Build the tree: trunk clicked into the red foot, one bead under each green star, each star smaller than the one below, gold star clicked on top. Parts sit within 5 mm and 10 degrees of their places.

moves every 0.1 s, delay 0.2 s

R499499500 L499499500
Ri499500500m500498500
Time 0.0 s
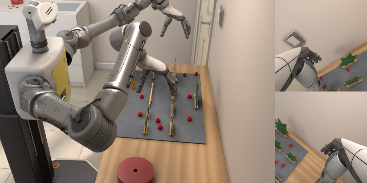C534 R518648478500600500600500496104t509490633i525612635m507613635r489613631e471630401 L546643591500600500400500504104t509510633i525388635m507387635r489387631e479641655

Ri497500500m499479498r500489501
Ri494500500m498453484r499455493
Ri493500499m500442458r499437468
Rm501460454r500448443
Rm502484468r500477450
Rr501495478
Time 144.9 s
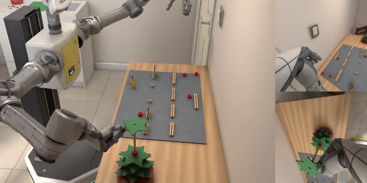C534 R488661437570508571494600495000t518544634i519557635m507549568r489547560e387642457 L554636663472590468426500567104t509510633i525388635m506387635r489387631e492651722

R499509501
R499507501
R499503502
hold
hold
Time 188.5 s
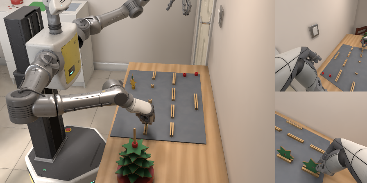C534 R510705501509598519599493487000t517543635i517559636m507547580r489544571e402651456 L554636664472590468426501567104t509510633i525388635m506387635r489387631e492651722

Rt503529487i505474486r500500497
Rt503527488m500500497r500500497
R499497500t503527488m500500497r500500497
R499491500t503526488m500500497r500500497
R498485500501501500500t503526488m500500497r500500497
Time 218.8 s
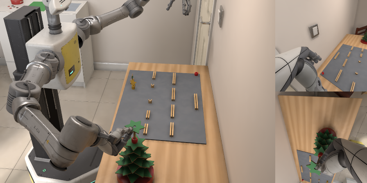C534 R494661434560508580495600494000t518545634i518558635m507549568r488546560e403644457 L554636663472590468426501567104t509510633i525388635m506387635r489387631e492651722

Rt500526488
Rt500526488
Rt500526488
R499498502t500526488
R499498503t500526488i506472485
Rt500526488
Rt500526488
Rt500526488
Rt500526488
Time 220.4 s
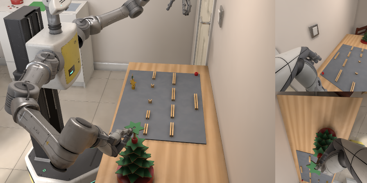C534 R494663435560508580495600494000t518545634i518558635m507549567r488546560e402644457 L554636663472590468426500567104t509510633i525388635m506387635r489387631e492651722

Rt500526488
R499500501t499526488
Rt499526488
Rt499526488
Rt499526488
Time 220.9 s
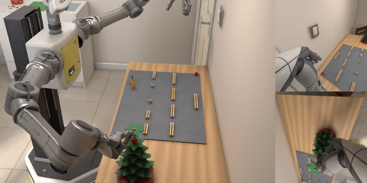C534 R494665435559508580495600494000t518545634i518558635m507549567r488546560e402644457 L554636664472590468426500567104t509510633i525388635m506387635r489387631e492651722

R499503501t499526488
R499512501t499526488
R498517501t499526488
R498515500t499526488
R499509501t499514495i503485494
R499504501t500501500i500500501
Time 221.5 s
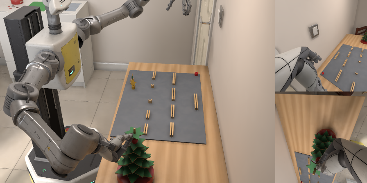C534 R494669435559508580495600494000t518545634i518558635m507549567r488546560e401645457 L554636664472590468426501567104t509510633i525388635m506387635r489387631e492651722

Rt500499500i500501500
R499499501
Rt500500499i500500499
Rt500500499i500501499
Rt499496499i499505499m500500501r500500501
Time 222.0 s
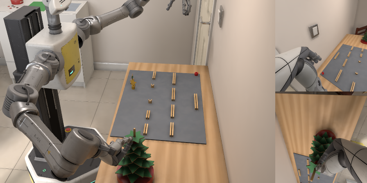C534 R494673435560508580495600494000t517542635i518559636m507549567r488546560e400646457 L554636663472590468426500567104t509510633i525388635m506387635r489387631e492651722

Rt499493500i499507500m500500502r500498505
Ri499505500m500499508r500499506
Rt499497501i499501501m500499505r501499506
R499498501t500498500i500501500m500499507r501499506
R495498496t499495500i499504500m500500506
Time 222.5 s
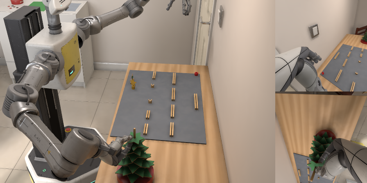C534 R494673435560508580495600494004t516536634i517566635m507548571r488545565e400646457 L554636663472590468426500567104t509510633i525388635m506387635r489387631e492651722

R489497491t499492500i500508500r500499503
R483494492t499493500
R479491497i500504500m500500501
R479490512497498499500
R482491527494497498500
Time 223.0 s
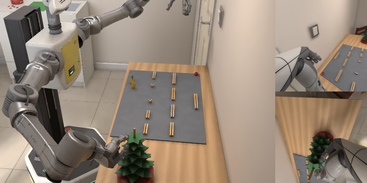C534 R490672431560508580495600494015t515529634i517573636m507547579r489543571e400646457 L555636663472590468426500567104t509510633i525388635m506387635r489387631e492651722

R487491538491495497500
R493493545489494497500
R500496552488492496500
R505497558486490495500
R510498562486489495500
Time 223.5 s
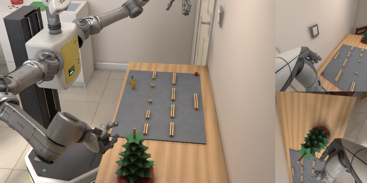C534 R482668443556514582499599484017t515527634i517574635m507547580r489543571e381638459 L554635664472590468426501567104t509510633i525388635m506387635r489387631e492651722

R514499563486489495500
R518501562486489495500
R521502562487489494500
R525503561488489494500
R527504559488489495500
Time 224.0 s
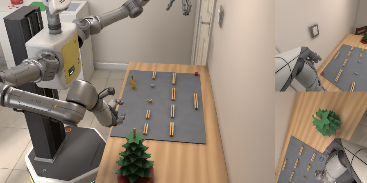C534 R487669478541532585515590459017t515527634i517574635m507547580r489543571e376634461 L554636664472590468426500567104t509510633i525388635m506387635r489387631e492651722

R529505558488489494500e542502495
R530505557489489494500e547501497
R531505557489489494500
R532508555489490494500
R535507554490490494500
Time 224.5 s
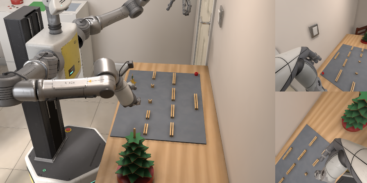C534 R501672510528547584534576445017t515527634i517574635m507547580r489543571e394636459 L555636663472591468426500567104t509510633i525388635m506387635r489387631e492651722

R535508553490489494500
R536509553490489493500e563498518
R538509552490490493500e561498522
R538509551490490493500e561499528
R539510550491489493500e558502531
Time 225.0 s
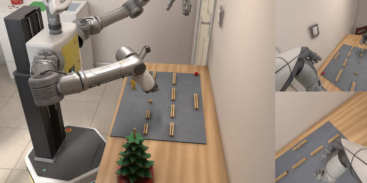C534 R520678539517560578554560442017t515527634i517574635m507547580r489543571e426637464 L555636664472590468426500567104t509510633i525388635m506387635r489387631e492651722

R540511548491489492500e555502535
R540512547491490492500e552504538
R540513547491490492500e549504542
R541514546491489491500
R542514545491489491500
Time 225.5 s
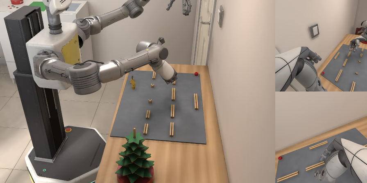C534 R540685566510571570573543446017t515527634i517574635m507547580r489543571e456637482 L555636664472590468426500567104t509510633i525388635m506387635r489387631e492651722

R542515544491490491500
R542516544491490490500
R541517543492489489500
R541519543492489489500
R539521541492490489500
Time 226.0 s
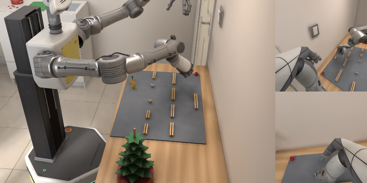C534 R563693591507581559588522459017t515527634i517574635m507547580r489543571e477642508 L555636664472590468426501567104t509510633i525388635m506387635r489387631e492651722

R533523538493491490500
R526523532494493491500
R517520524497496494500
R509516516
R503509507
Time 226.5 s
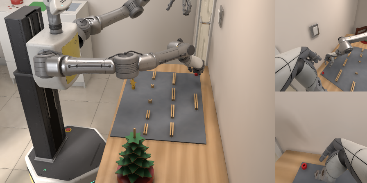C534 R582705614510586549597503476017t515527634i517574635m507547580r489543571e488654535 L555636664472590468426501567104t509510633i525388635m506387635r489387631e492651722

hold
hold
R499499498
hold
hold
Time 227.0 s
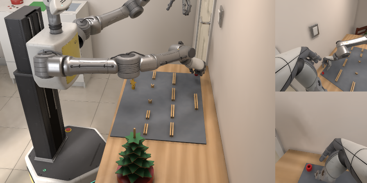C534 R584710618511586549597500477017t515527634i517574635m507547580r489543571e489657541 L555636664472590468426501567104t509510633i525388635m506387635r489387631e492651722

hold
R498499497
hold
hold
hold
R499504507
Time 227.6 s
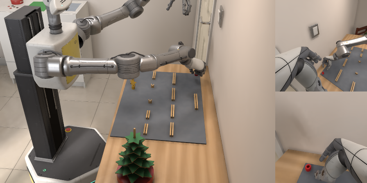C534 R584710618512586549597500476017t515527634i517574635m507547580r489543571e489657540 L555636664472590468426501567104t509510633i525388635m506387635r489387631e492651722

R501510515
R502513519
R502512518
R501508513
R500503507t500502500i499498500
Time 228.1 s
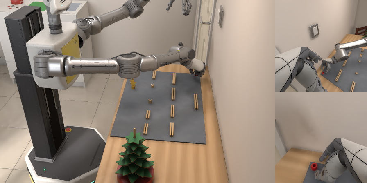C534 R585714623511586549597501477017t515527634i517574635m507547580r489543571e490660546 L555636664472590468426501567104t509510633i525388635m506387635r489387631e492651722

R499501503t501505500i500495500
R499500501t501508500i500492500
Rt501504500i501494500
Rt501504500i501494500
Rt500502499i500497499
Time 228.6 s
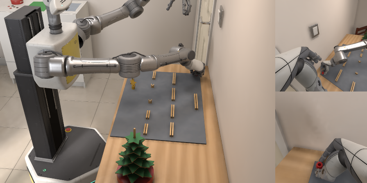C534 R586717627511586549597500476009t516533634i516568636m507547580r489543571e490663551 L555636664472590468426501567104t509510633i525388635m506387635r489387631e492651722

Rt501507498i501493498m500500498r500501498
Rt501509497i501492497m500500496r500500497
Rt501509498i501491498r500500497
Rt501509498m500500497r500500497
Rt500508498m500500497r500500497
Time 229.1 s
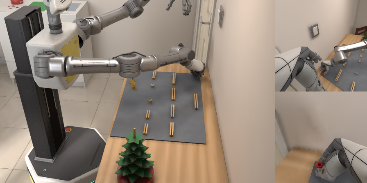C534 R586717627512586549597500476007t516534634i517566635m507547577r489544569e490663552 L555636664472590468426501567104t509510633i525388635m506387635r489387631e492651722

R498498499t501508498m500500497r500500497
hold
Rt501509498m500500497r500501497
R498498500
Rt501509498m500500497r500501497
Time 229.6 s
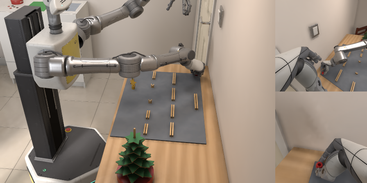C534 R586717627512586549597500476007t516534634i517566636m507548573r489544565e490663551 L555636664472590468426501567104t509510633i525388635m506387635r489387631e492651722

Rt501508498m500500497r500501498
R497495498500500499500
R497487497500501499500t501508498m500501498r500501499
R493479488501502498500
R485476476503504496500
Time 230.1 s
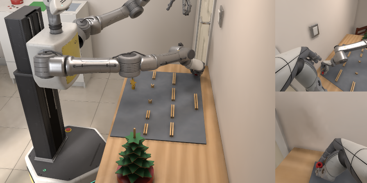C534 R586716627512586549597500476007t516534634i517566636m507548569r489545561e490662551 L555636664472590468426501567104t509510633i525388635m506387635r489387631e492651722

R479475462504505496500
R475475453504505497500
R473477449504505497500
R472479448503504498500
R471480447502504499500
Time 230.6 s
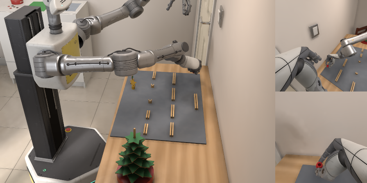C534 R578703610523582553595495468008t516534634i517566636m507549568r489546560e486648530 L555636664472590468426501567104t509510633i525388635m506387635r489387631e492651722

R471481446502504499500
R472482446502504499500
R472482446502504500500e467487457
R472482447502504501500e464487459
R472482447502504501500e462490461
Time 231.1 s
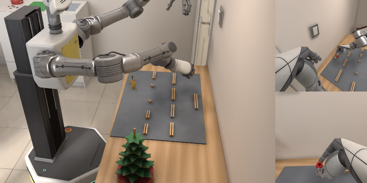C534 R564693582531578554591492460008t516534634i517566636m507549568r489546560e472639501 L555636664472590468426501567104t509510633i525388635m506387635r489387631e492651722

R472483446501503500500e459491463
R472483446501503500500e458492467
R472483446501504501500e456495469
R472483446501504501500
R472483446500504501500
